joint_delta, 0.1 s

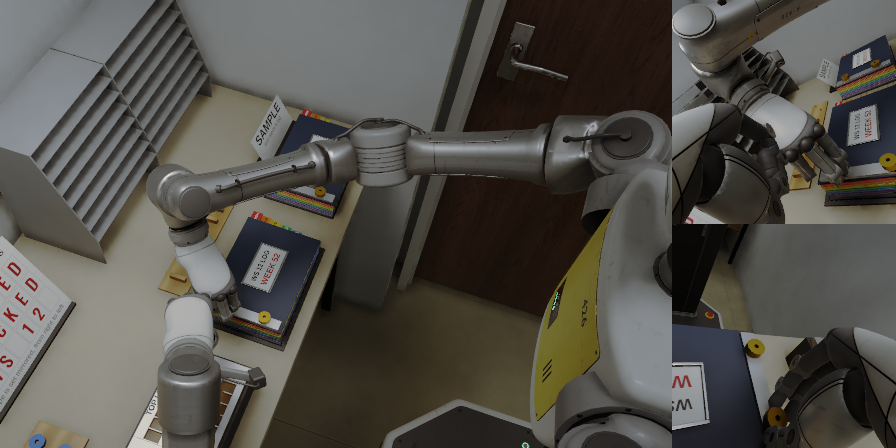R joints 61 17 -45 64 91 -97 -87, 638 -11 68, 0 0 -100, -74 67 0, 13, tips 16 36 134, 25 67 135, 7 64 135, -11 47 60. L joints 82 62 -109 106 -12 -1 98, 618 91 161, 13 -23 -96, -49 83 -27, 0, tips 25 -68 93, 24 -58 109, 6 -43 69, -11 -41 63. Torso joints 776. Base. Camera 346 483 1128, 12 -56 -82, -95 -31 8

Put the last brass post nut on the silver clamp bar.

R466533508574486568628487t499509497i499494498m500496498r500499500 L501500499500500500501500t498503509i499508466m500500500r500500500 B500500500
